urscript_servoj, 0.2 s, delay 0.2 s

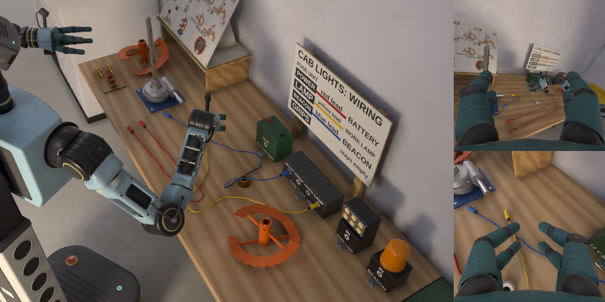R joints 9 35 0 111 47 -69 79, 565 -283 92, 68 29 -67, 41 -91 2, 28, tips 19 -22 131, 19 22 131, -19 23 131, -19 -22 131. L joints 18 50 -2 140 -97 45 -77, 436 89 361, 53 -84 -7, -79 -53 31, 112, tips 19 66 131, 19 -66 131, -19 -66 131, -19 66 131. Torso joints 616. Base. Camera -453 -914 1180, 61 34 -72, 50 -87 1
servoj([0.1572, 0.6042, 0.0073, 1.9402, 0.8133, -1.2064, 1.3709]) # right
rq_move(192) # right
set_thumb([0.019, -0.022, 0.131]) # right
set_index([0.019, 0.022, 0.131]) # right
set_middle([-0.019, 0.023, 0.131]) # right
set_ring([-0.019, -0.022, 0.131]) # right
servoj([0.3147, 0.8665, -0.0362, 2.4514, -1.6875, 0.7883, -1.3405]) # left
rq_move(0) # left
set_thumb([0.019, 0.066, 0.131]) # left
set_index([0.019, -0.066, 0.131]) # left
set_middle([-0.019, -0.066, 0.131]) # left
set_ring([-0.019, 0.066, 0.131]) # left
set_torso([0.616])
set_base([0.000, 0.000, 0.0000])

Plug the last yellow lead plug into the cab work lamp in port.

servoj([0.1338, 0.4935, -0.0281, 1.7523, 1.1616, -0.9030, 0.8622]) # right
set_middle([-0.019, 0.022, 0.131]) # right
servoj([0.3146, 0.8661, -0.0364, 2.4506, -1.6863, 0.7880, -1.3421]) # left
set_base([0.000, 0.000, 0.0004])
